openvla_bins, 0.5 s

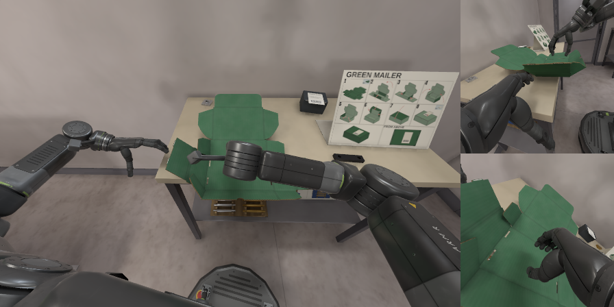R 4 40 538, -4 58 82, 3 -82 58, 51, tips 15 16 124, 21 81 126, 4 82 125, -12 83 122, -27 85 109. L -293 37 584, 49 77 40, -81 58 -13, 96, tips 15 29 114, 21 -120 115, 4 -120 117, -12 -121 113, -28 -118 92. Base. Head 13 45. Camera 1384, -1 -68 -73

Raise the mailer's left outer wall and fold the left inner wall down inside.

142 165 95 163 132 122 147 128 128 128 128 127 128 128 128 128 128 128 128 128 128 128 143 100 143 74 111 87 255 128 127 129 128 128 128 127 128 128 128 128 128 128 128 128 128 128 128 128 128
